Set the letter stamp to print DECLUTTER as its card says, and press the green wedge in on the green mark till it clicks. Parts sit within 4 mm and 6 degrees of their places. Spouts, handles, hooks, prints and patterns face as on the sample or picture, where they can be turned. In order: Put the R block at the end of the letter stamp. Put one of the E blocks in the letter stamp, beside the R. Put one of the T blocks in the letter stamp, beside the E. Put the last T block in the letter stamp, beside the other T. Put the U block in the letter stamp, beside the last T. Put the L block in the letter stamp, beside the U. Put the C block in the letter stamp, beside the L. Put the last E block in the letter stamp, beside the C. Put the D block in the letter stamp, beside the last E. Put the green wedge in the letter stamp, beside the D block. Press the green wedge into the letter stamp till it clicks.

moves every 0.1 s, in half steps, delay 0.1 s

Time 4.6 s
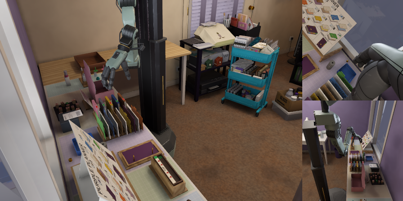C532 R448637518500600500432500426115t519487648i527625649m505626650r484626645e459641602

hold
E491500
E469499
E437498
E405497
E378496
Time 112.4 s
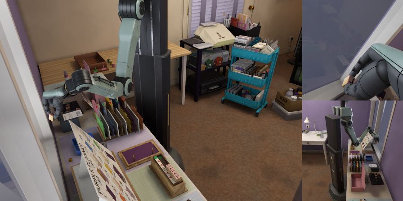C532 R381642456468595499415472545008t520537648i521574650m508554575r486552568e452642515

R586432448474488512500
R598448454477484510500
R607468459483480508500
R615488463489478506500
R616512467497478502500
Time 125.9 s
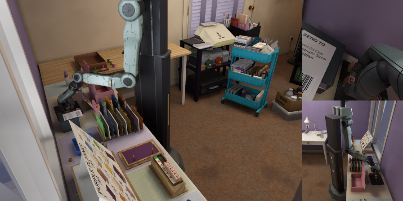C532 R346714566500600500404500470008t520537648i521575650m508553584r486549575e458653562

hold
R500494500m500500496r500501497
R500484500
R500466500m500500497r500501497
R500444500m500501498r500501497
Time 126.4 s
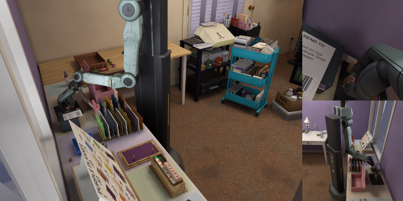C532 R346712566500600500404500470008t520537648i521575650m508553578r486550570e458653562

R507424492505490504500
R520410480514472509500
R535412463519458508500
R547428447519452506500
R557448429514448502500
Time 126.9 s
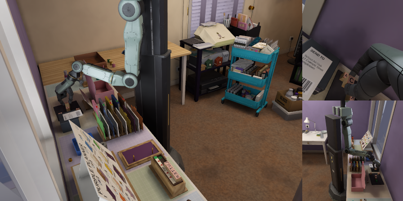C532 R350691562494599509411499454008t520537648i521575650m508554576r486551568e461653561

R568468414506448495500
R575482403500448490500
R577490399498450487500
R580494400498450487500
R581492401497450490500
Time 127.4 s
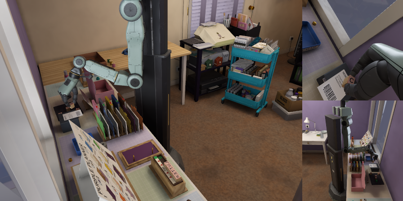C532 R368682538491599512443505418008t520537648i521575650m508554576r486551567e467654560

R581492401498450494500
R584492402502448499500
R588494404501448504500
R589496405496450508500
R591498408492450513500
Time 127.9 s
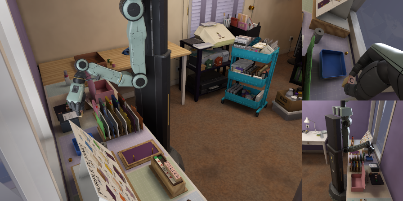C532 R391680512488599510487508401008t520537648i521575650m508554576r486551567e472654561

R594498412491452514500
R599500415490452513500
R601500418489454508500
R603502424491454502500
R604506429496454498500
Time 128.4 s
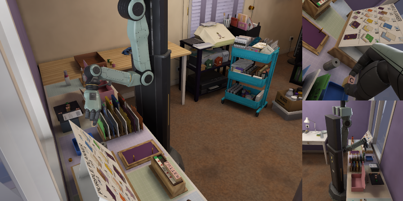C532 R419679485474596493535503406008t520537648i521575650m508554576r486551567e478653568

R605510430502452493500
R608510433507448490500
R607510436509444488500
R605512440512440489500
R602514443511436492500
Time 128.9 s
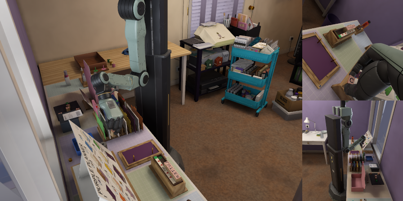C532 R445681469482598489571505429008t520537648i521575650m508554576r486551567e470654562

R597512446510436493500
R596512448508436494500
R596514445508436494500
R595514443508438494500
R592514443508440494500
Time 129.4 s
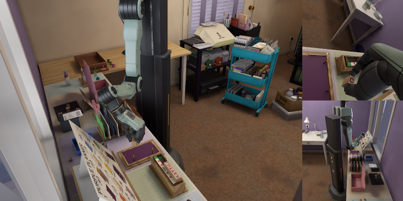C532 R472684454492599492598506483008t520537648i521575650m508554576r486551567e464651539

R592514446506444495500
R590510450506450495500
R581508461508458497500
R568506471506466498500
R553506480503474498500
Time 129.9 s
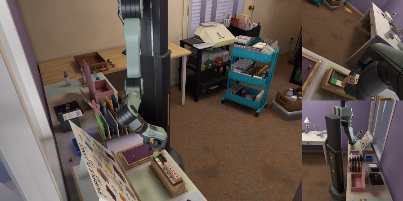C532 R497688440498600497595503532008t520537648i521575650m508554576r486551567e469642512

R534508489500484497500
R516512495499492498500
R504518499
R500516500
R500508500
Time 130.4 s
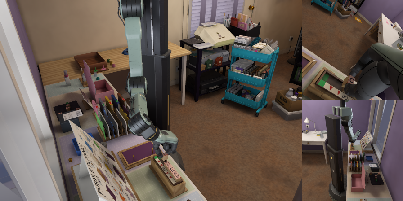C532 R505691437499600499589501546008t520537648i521575650m508554576r486551567e473638505

hold
hold
hold
R501504502498502504500
R501510502496504508500
R502512503496502508500
